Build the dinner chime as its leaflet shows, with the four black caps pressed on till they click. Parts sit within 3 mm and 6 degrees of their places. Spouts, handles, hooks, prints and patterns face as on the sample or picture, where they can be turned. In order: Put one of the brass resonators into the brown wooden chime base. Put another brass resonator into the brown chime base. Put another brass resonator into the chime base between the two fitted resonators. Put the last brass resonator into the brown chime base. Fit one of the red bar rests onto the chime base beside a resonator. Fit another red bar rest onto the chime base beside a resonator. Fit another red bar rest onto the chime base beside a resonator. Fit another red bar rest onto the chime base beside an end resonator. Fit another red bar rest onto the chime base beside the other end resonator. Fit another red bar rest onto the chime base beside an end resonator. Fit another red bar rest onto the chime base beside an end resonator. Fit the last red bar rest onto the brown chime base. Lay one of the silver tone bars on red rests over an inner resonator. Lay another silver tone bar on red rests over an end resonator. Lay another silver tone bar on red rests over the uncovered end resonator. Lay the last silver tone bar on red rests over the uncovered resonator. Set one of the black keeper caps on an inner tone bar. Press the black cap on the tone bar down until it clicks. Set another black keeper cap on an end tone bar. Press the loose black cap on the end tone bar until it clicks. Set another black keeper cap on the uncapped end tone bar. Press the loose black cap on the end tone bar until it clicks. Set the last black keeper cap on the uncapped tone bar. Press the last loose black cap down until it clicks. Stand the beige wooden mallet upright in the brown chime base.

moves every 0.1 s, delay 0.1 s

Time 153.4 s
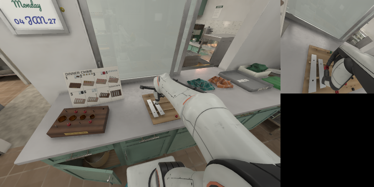C539 R529625384502600505520495598005t524546654i526583656m509563595r486560584l469558576e536537248

R448500487499489502500
R447500487499489502500
R447500486499489501500
R447500486499489501500
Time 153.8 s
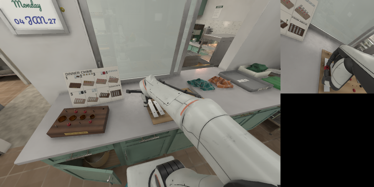C539 R506625378502600504504495600005t524546654i526583656m509563595r486560584l469558576e542537248

R448500487499489502500
R447500487499489502500
R446500487500489502500
R447500486500489502500
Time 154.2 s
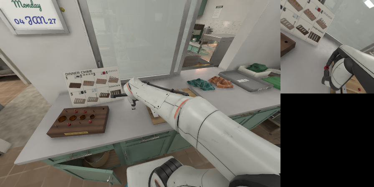C539 R483625372501600504489496599005t524546654i526583656m509563595r486560584l469558576e544536253

R447500486499489502500
R447499487499490502500
R448500487499490501500
R447501486499489501500
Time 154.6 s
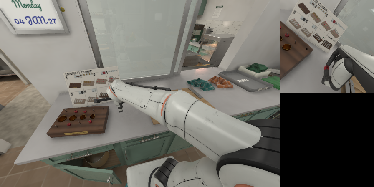C539 R460625366500600504473496596005t524546654i526583656m509563595r486560584l469558576e541535262

R449501487500489502500
R449501487500489502500
R447502486499489502500
R448503487499490502500
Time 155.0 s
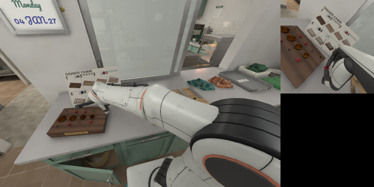C539 R437626360500600504458496591005t524546654i526583656m509563595r486560584l469558576e532534270

R449503487500490502500
R449504487500489502500
R449504487500489502500
R449505487500490501500
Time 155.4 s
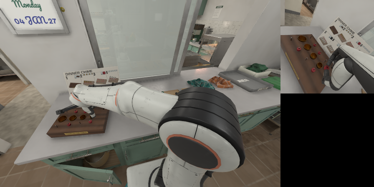C539 R414628354499600504444496583005t524546654i526583656m509563595r486560584l469558576e521536277

R448505487500490501500
R449506487499490502500
R449506487499489502500
R449506487500490502500
